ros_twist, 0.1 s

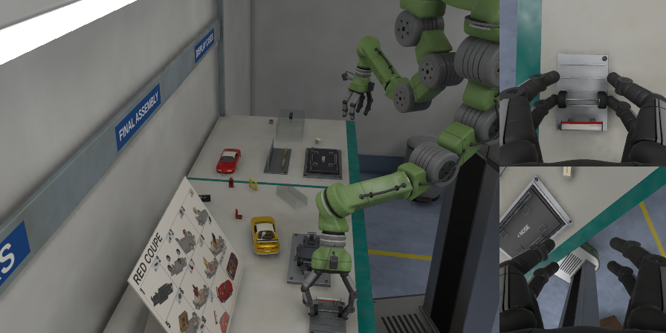R 162 -473 160, 10 -2 -100, -79 -60 -7, 72, tips 18 -44 147, 18 44 146, -18 44 146, -18 -44 146. L 517 455 30, 13 45 -88, 96 -28 0, 61, tips 18 39 146, 18 -38 147, -18 -41 146, -18 41 146. Base. Camera 830 1385 875, -12 -89 -44, -99 14 0

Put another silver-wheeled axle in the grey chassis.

right_twist: {linear: {x: 0.000, y: 0.000, z: 0.000}, angular: {x: 0.00, y: 0.00, z: 0.00}}
right_gripper: {position: 0.072}
right_thumb: {thumb_x: 0.000, thumb_y: 0.000, thumb_z: 0.000}
right_index: {index_x: 0.000, index_y: 0.000, index_z: 0.000}
right_middle: {middle_x: 0.000, middle_y: 0.000, middle_z: 0.000}
right_ring: {ring_x: 0.000, ring_y: 0.000, ring_z: 0.000}
left_twist: {linear: {x: 0.000, y: 0.000, z: 0.000}, angular: {x: 0.00, y: 0.00, z: 0.00}}
left_gripper: {position: 0.064}
left_thumb: {thumb_x: 0.000, thumb_y: 0.000, thumb_z: 0.000}
left_index: {index_x: 0.000, index_y: 0.000, index_z: 0.000}
left_middle: {middle_x: 0.000, middle_y: 0.000, middle_z: 0.000}
left_ring: {ring_x: 0.000, ring_y: 0.000, ring_z: 0.000}
cmd_vel: {linear: {x: 0.000, y: 0.000}, angular: {z: 0.00}}
